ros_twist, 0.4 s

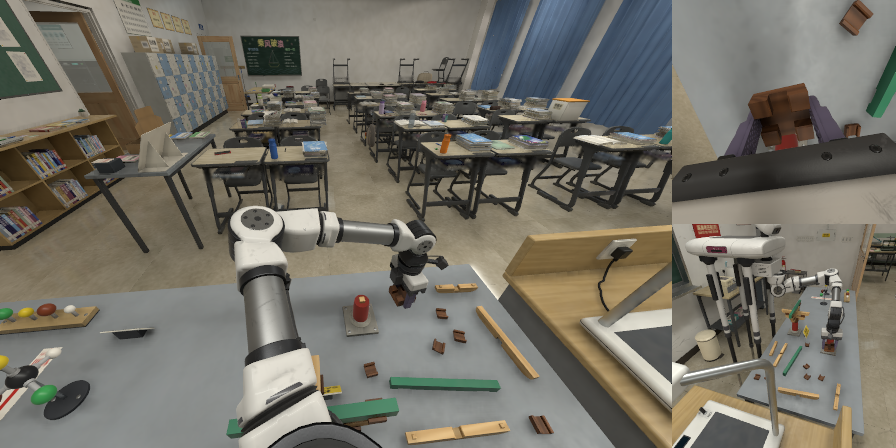R 644 -250 118, 0 0 -100, -99 -16 0, 56. Base. Camera 257 -10 682, 80 -9 -59, -11 -99 0

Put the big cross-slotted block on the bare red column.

twist: {linear: {x: 0.009, y: 0.179, z: 0.134}, angular: {x: 0.01, y: -0.02, z: -0.25}}
gripper: {position: 0.046}
cmd_vel: {linear: {x: 0.000, y: 0.000}, angular: {z: 0.000}}
